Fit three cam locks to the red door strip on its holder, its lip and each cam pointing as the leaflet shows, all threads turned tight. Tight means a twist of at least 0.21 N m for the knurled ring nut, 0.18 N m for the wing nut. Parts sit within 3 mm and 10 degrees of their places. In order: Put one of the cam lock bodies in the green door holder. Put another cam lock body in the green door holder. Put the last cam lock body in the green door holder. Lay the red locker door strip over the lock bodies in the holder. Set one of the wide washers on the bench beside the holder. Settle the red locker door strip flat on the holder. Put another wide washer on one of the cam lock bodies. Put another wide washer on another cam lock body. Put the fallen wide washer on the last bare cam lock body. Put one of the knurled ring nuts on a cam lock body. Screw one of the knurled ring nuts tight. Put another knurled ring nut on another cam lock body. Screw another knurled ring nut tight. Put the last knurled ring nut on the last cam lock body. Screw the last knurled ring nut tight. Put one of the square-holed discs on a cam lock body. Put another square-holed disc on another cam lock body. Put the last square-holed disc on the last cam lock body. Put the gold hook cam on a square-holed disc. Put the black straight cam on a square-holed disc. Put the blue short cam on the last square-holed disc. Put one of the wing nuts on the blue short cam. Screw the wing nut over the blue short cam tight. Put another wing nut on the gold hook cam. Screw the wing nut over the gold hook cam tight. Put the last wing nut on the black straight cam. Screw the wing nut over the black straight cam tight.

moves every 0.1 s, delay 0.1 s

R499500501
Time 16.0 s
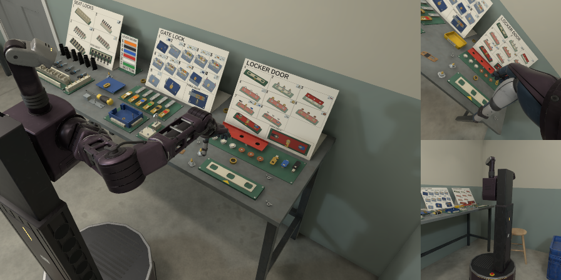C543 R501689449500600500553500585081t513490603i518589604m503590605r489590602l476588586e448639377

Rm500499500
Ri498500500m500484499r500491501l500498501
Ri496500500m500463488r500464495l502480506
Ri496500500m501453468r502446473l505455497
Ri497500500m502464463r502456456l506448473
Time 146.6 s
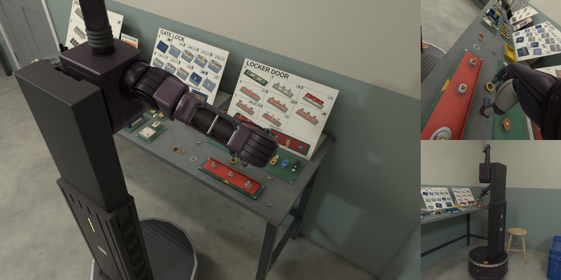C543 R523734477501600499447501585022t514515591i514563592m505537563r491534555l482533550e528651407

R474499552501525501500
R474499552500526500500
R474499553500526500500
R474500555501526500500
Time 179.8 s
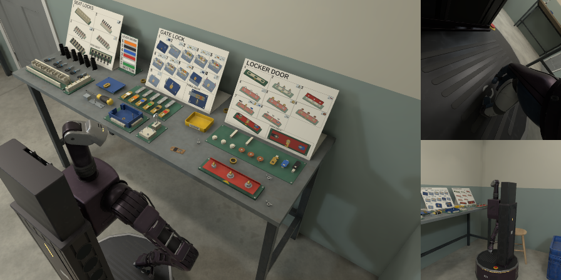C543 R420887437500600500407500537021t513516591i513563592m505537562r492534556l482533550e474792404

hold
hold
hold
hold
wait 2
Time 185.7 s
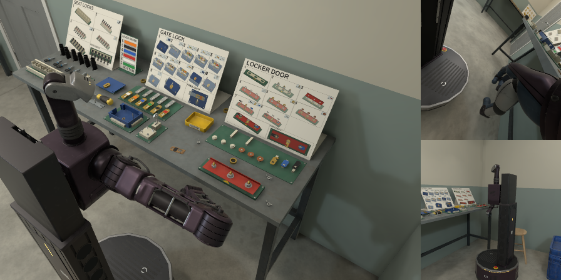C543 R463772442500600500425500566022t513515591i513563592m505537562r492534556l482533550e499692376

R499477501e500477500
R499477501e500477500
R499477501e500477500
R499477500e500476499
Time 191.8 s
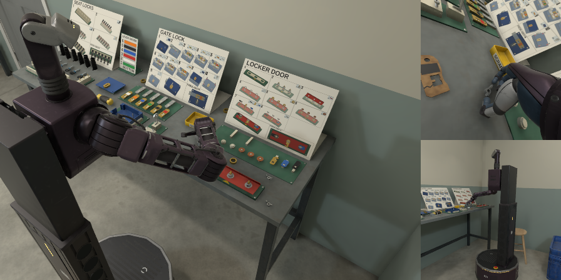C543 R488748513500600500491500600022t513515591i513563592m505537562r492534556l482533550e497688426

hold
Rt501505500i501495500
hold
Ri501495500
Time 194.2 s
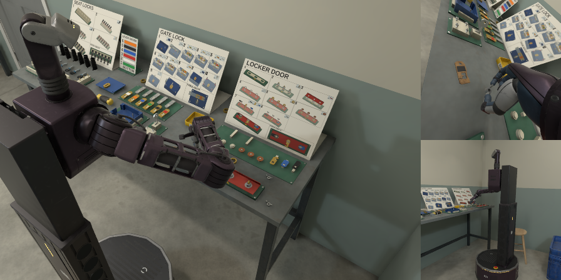C543 R482737495500600500469500595013t514521590i515557592m505538554r492535549l482534544e503680410

R482501450500479500500
R482501450499478501500
R482501451499478501500
R483501451500478501500
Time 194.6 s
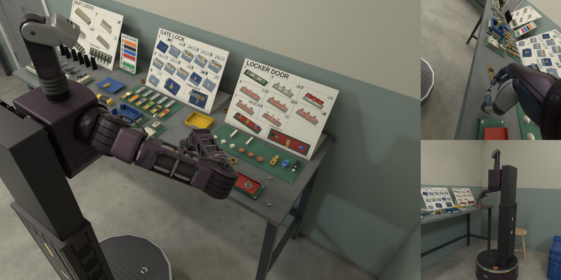C543 R475737475500600500443500582013t514521590i515557592m505538554r492535549l482534544e504673396

R483501451500479500500
R483501451499480500500
R483501454499482500500
R485501458499485500500
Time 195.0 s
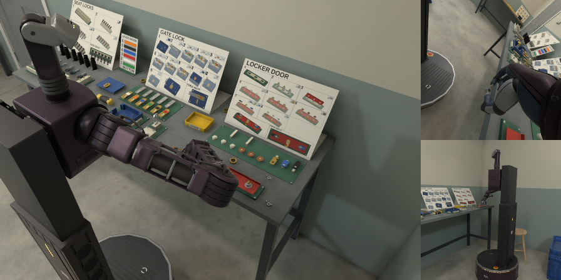C543 R468737456501600500423500564013t514521590i515557592m505538554r492535549l482534544e502666385

R487501465499489500500
R489501471499492501500t501502499i501494497
R492500480500495501500
R495500487500497500500
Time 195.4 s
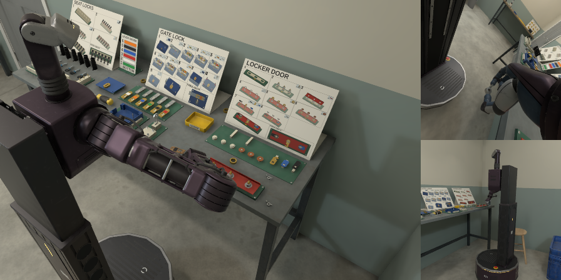C543 R464737444500600500416500554013t515521591i515556592m505538554r492535549l482534544e500661379

R497500494
R498500497499499500500
hold
hold
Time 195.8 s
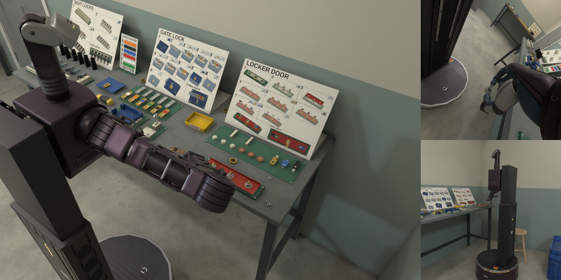C543 R463737442500600500415500552013t515521591i515556592m505538554r492535549l482534544e500660378

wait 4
R500500502
hold
hold
hold
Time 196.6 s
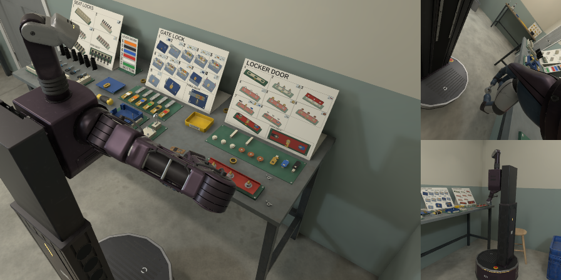C543 R463737442500600500415500552013t515521591i515556592m505538554r492535549l482534544e500660378

R499501500t499502499
R499502500
R499505500e501503501
R499510501e501508500
R499514501e500513500
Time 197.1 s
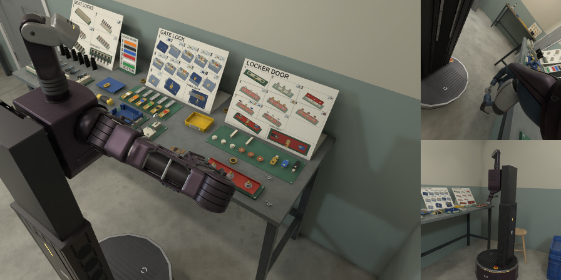C543 R463739442500600500415500552013t515521591i515556592m505538554r492535549l482534544e500662378

R499518501e500517500
R499521501e500520500
R500525501e500523501
R500523500e500521500
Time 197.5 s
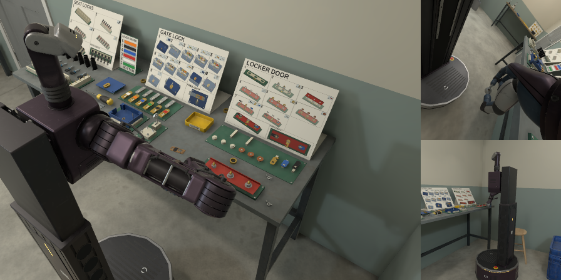C543 R463747442500600500415500552013t515521591i515556592m505538554r492535549l482534544e500670379

R499522501e501520500
R499521501e500521499
R499521501e500521499
R499520500e500520499
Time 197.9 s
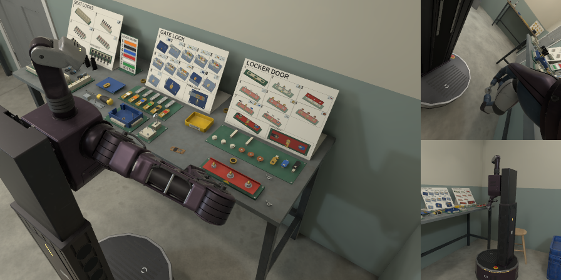C543 R463756442500600500415500552013t515521591i515556592m505538554r492535549l482534544e501679379

R499521500e500521499
R499523500e499523499
R499520501e500520499
R499521501e500520500
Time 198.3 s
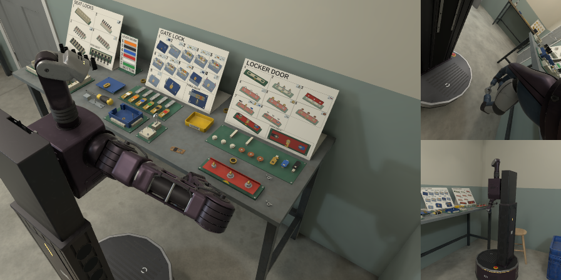C543 R463765442500600500415500552013t515521591i515556592m505538554r492535549l482534544e500687379

R499519501e500519499
R499519500e500519499
R500521500e500521499
R500522501e500522499
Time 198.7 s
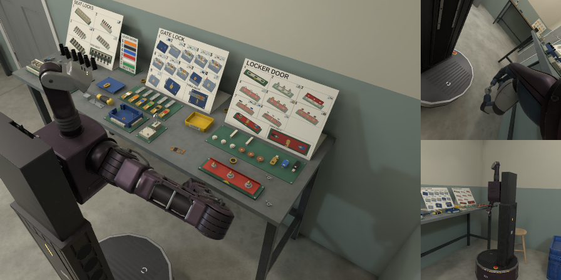C543 R463773442500600500415500552013t515521591i515556592m505538554r492535549l482534544e501695379

R500522501e500522499
R499523500e500522500
R499522500e500522499
R499523500e500523499
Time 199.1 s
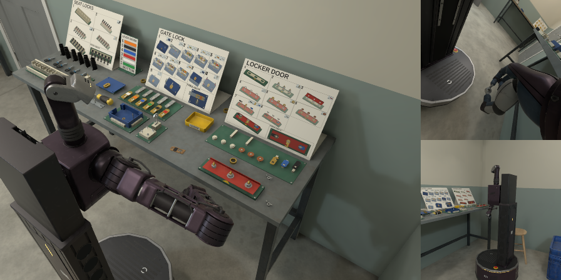C543 R463782442500600500415500552013t515521591i515556592m505538554r492535549l482534544e501705379

R499523501e500524499
R499524501e500524500
R499524501e500523500
R500522500e500521500
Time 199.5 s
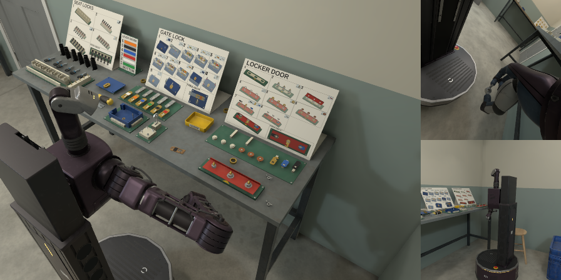C543 R463792442500600500415500552013t515521591i515556592m505538554r492535549l482534544e501714379

R500521500e500521499
R499522500e500523499
R499525501e500525499
R500526501e500525500
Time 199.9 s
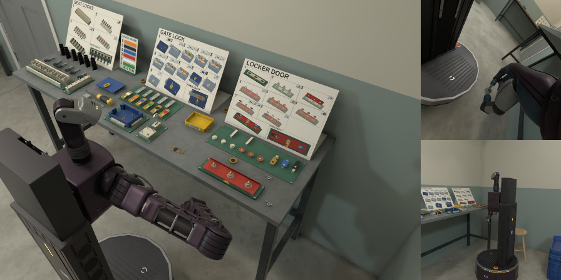C543 R463800442500600500415500552013t515521591i515556592m505538554r492535549l482534544e501723379

R500523501e500523499
R499522500e500522499
R499522500e500522499
R499521500e500522499
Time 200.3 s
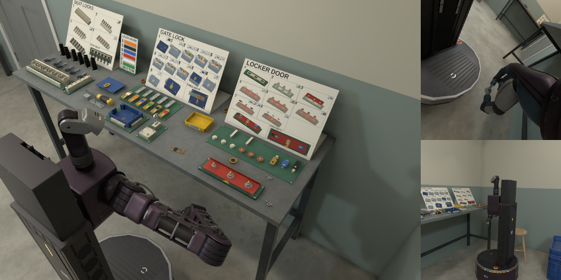C543 R463810442500600500415500552013t515521591i515556592m505538554r492535549l482534544e501733379

R499518501e500520497
R500513501e500515498
R500509500e500509499
R499505500e500504499
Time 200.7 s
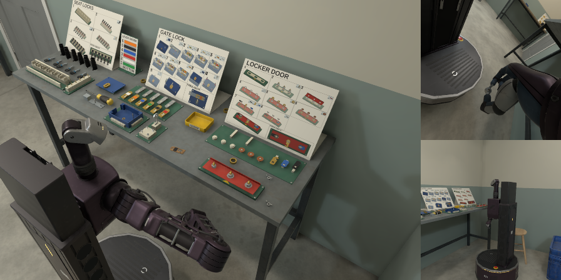C543 R463816442500600500415500552013t515521591i515556592m505538554r492535549l482534544e500739378

hold
R499501501
hold
hold
R499501500
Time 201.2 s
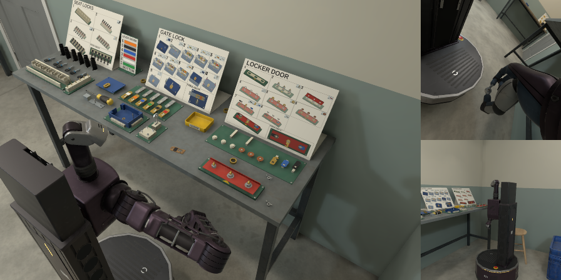C543 R463817442500600500415500552013t515521591i515556592m505538554r492535549l482534544e500740378

R496504500
R491509499
R484518498
R476526498500499500500
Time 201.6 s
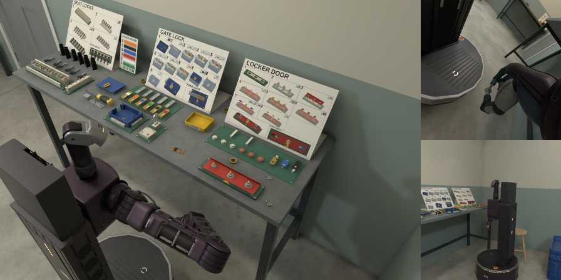C543 R460821442500600500415500552013t515521591i515556592m505538554r492535549l482534544e500742379

R467536497500498500500
R461542496
R458546495500498500500
R457547495501498500500
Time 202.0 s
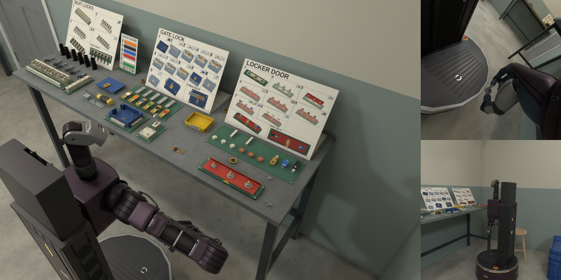C543 R446837441500600500414500550013t515521591i515556591m505538554r492535549l482534544e498757385

R458548495501497500500
R461550495
R466553496500498500500
R470554497500498499500
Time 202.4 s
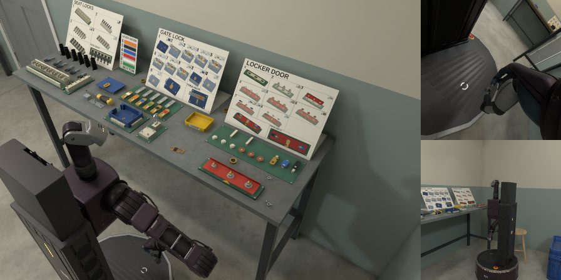C543 R430857439499600500412499548013t515521591i515556591m505538554r492535549l482534544e488775390

R476552498500498499500
R482547498500498500500
R487539498
R491531499t498502499
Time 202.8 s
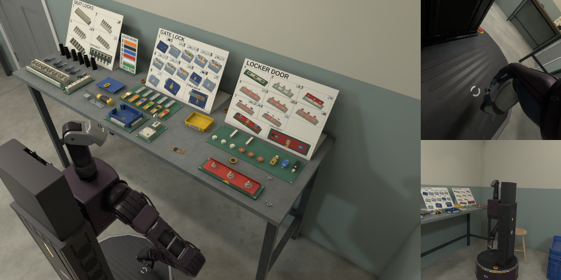C543 R422877438499600500411499545013t515521591i515556591m505538554r492535549l482534544e479787398

R494521499
R496513500500499499500
hold
R499502500
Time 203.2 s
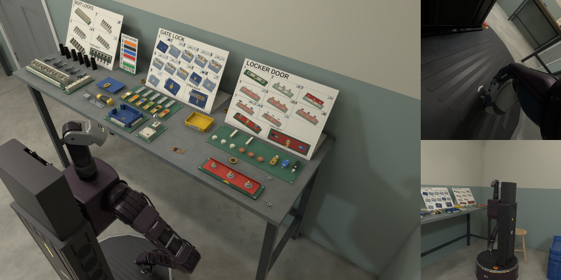C543 R420883438500600500410500545014t513521591i515556591m505538554r492535549l482534544e476790401

hold
hold
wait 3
R500500499
Rt501503499
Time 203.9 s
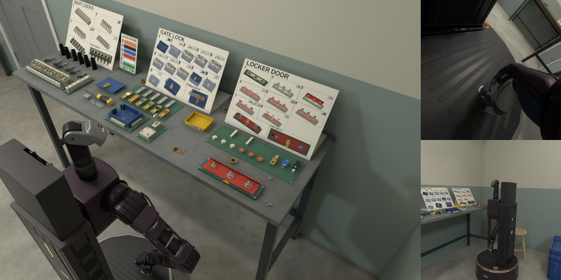C543 R420883438500600500410500545014t513521591i515556591m505538554r492535549l482534544e476790401

hold
hold
hold
hold
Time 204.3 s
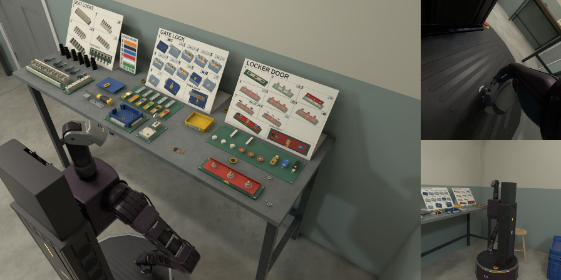C543 R420883438500600500410500545014t514521591i515556591m505538554r492535549l482534544e476790401

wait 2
R500501501
R499502501
R499503501
R498504501
R499505501
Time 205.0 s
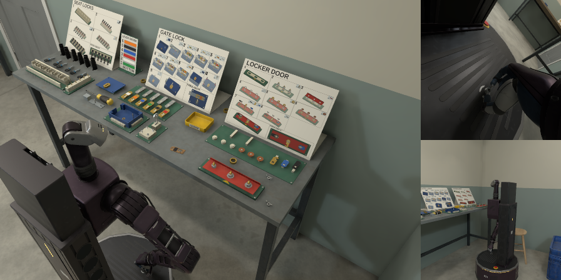C543 R420884438500600500410500545014t514521591i515556591m505538554r492535549l482534544e475790402

R499505501
R500505500
R499504500
hold
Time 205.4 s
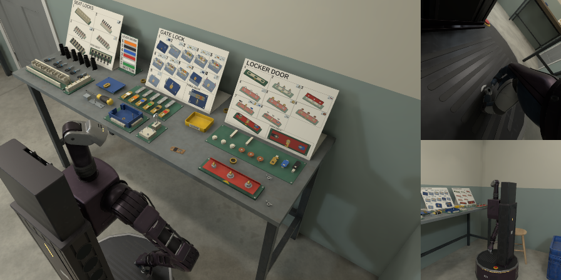C543 R420886438500600500410500545014t514521591i515556591m505538554r492535549l482534544e475791404

R500502501
R501501501
R502500502
R504500503
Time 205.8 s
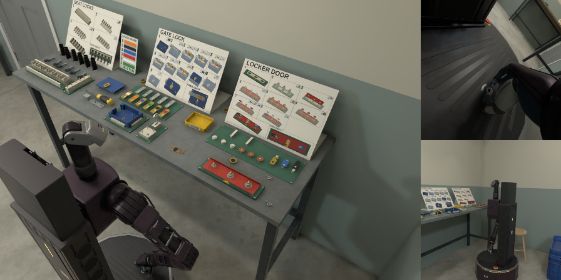C543 R420887438500600500410500545014t514521591i515556591m505538554r492535549l482534544e475791405

R506500505
R508500507
R510500509
R512500511
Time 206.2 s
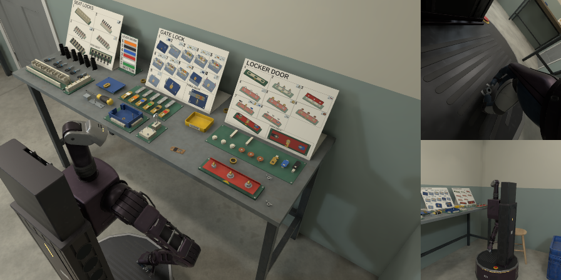C543 R423887441500600500410500545014t514521591i515556591m505538554r492535549l482534544e477790409

R514500512
R514500512
R515500513
R515500513
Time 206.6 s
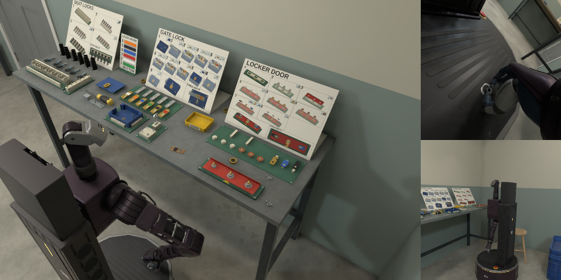C543 R429887445500600500411500545014t514521591i515556591m505538554r492535549l482534544e481787419

R515499513
R515499512
R516500512
R514500511
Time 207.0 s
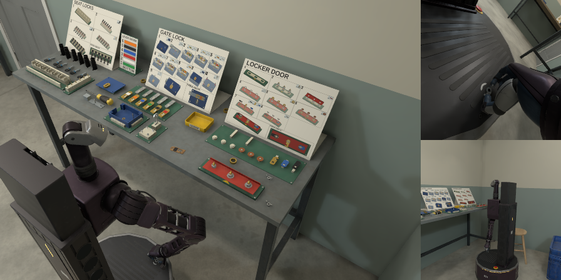C543 R435887450500600500411500545014t514521591i515556591m505538554r492535549l482534544e483783432

R512500510t501503498i500496498
R509500508
R507500507e500498506
R504500504e501499500
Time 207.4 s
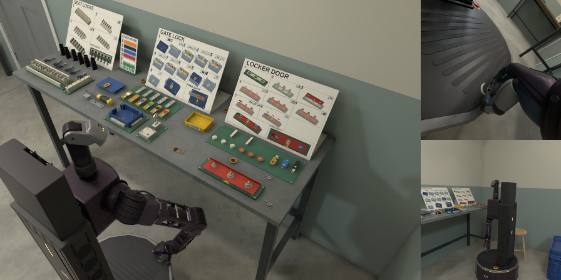C543 R440887454500600500410500545014t515521591i514557591m505538554r492535549l482534544e483781437

R503500502e501500498
Re501500498
hold
hold
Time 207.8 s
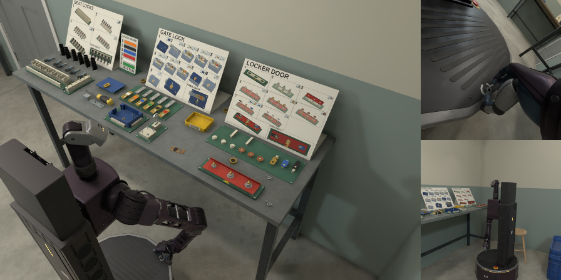C543 R440887454500600500410500545014t515521591i514557591m505538554r492535549l482534544e484781437

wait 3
R500500501
R501499501
R503499502e501500498
R504500502e501500498
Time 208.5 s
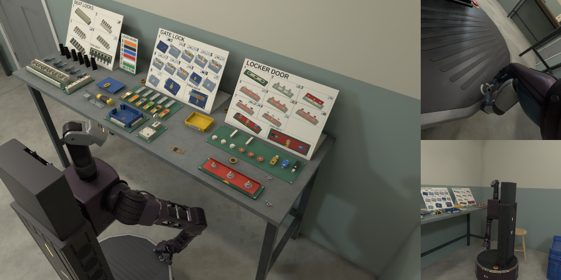C543 R441887455500600500410500545014t515521591i514557591m505538554r492535549l482534544e484781437

R504500503
R504500504
R505500504
R505500503e500499501
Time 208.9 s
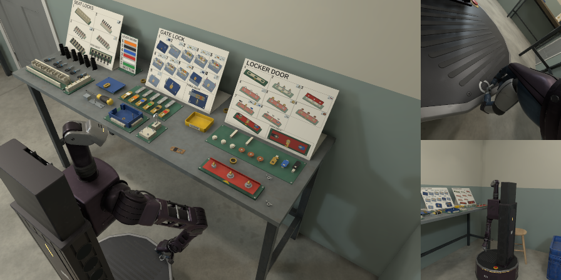C543 R443887456500600500410500545014t515521590i514557591m505538554r492535549l482534544e484780438

R505500503e501499499
R505500503
R505500504
R504499504
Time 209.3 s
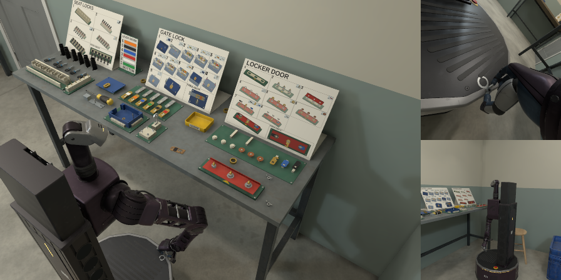C543 R445887457500600500410500545014t515521590i514557591m505538554r492535549l482534544e484780438

R504500504t499503499i501495499e500499500
R505500503e500500499
R505500503
R505499504
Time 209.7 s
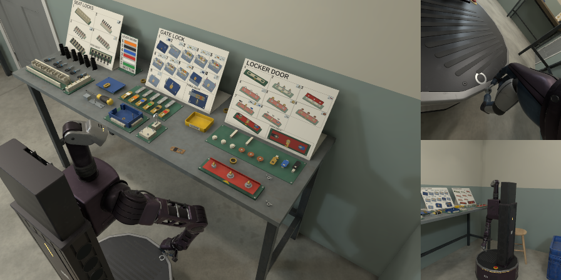C543 R447887458500600500411500545014t514521591i515557592m505538554r492535549l482534544e484780438

R505500504
R505500503e501500499
R504500503e501501497
R504500502
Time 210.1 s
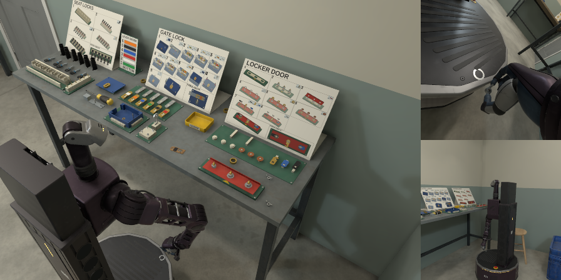C543 R449887460500600500410500544013t514521591i515557592m505538554r492535549l482534544e484780439

R503500502
R502500502
hold
R501499501
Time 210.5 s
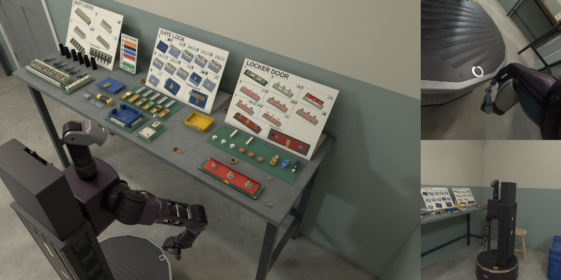C543 R450887460500600500410500545013t514521591i515557592m505538554r492535549l482534544e484779439

hold
hold
hold
R499498500e502500495
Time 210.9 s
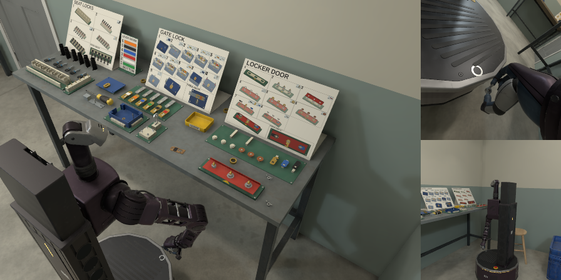C543 R450887461500600500410500545013t514521591i515557592m505538554r492535549l482534544e484779439

R499497499e504499493
R497495497e506498492
R493494495
R489495493
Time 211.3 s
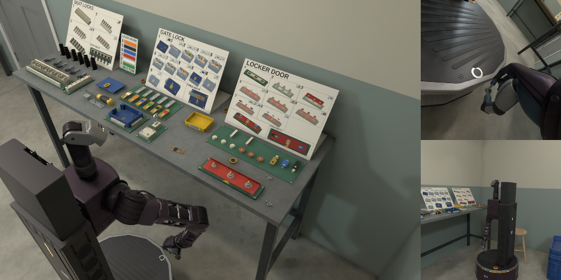C543 R449885460500600500410500545013t514521591i515557592m505538554r492535549l482534544e486779436

R485498490
R484500490
R484500490
R487501491
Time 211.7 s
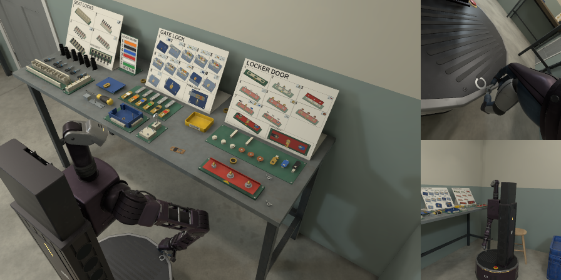C543 R443884456500600500410500545013t514521591i515557592m505538554r492535549l482534544e486780432

R490502492
R493504495
R496505498
R499505500
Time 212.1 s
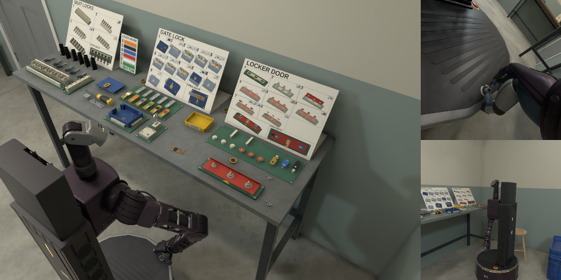C543 R440886454500600500410500545013t514521591i515557592m505538554r492535549l482534544e485782430

R500504500
hold
hold
hold
hold
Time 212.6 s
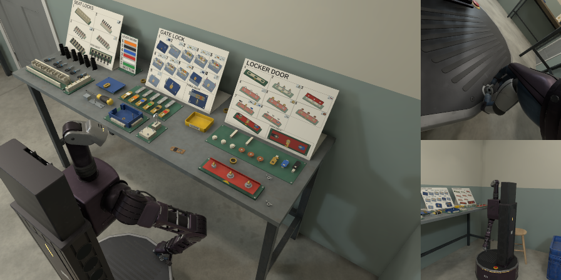C543 R440887454500600500410500545013t514521591i515557592m505538554r492535549l482534544e484783430

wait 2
R500500501
R501500501
R503500502
R504500503
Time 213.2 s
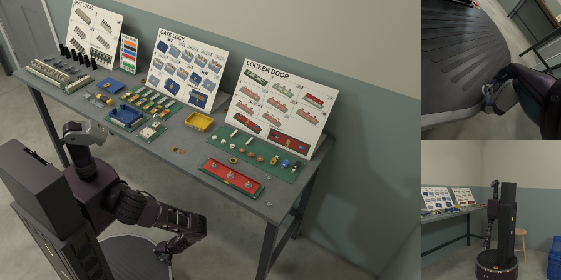C543 R441887454500600500410500545013t514521591i515557592m505538554r492535549l482534544e484783430

R505500504
R505500504
R505500503
R505500503
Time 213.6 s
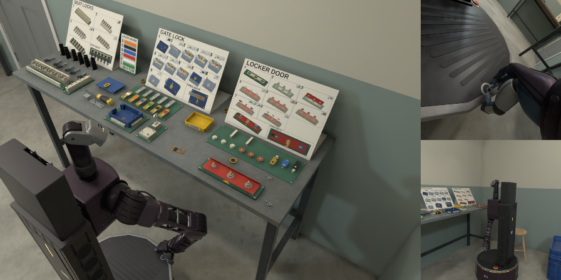C543 R443887455500600500410500545014t514521591i515557592m505538554r492535549l482534544e484782432

R505500504
R505500504
R505500503
R505500503
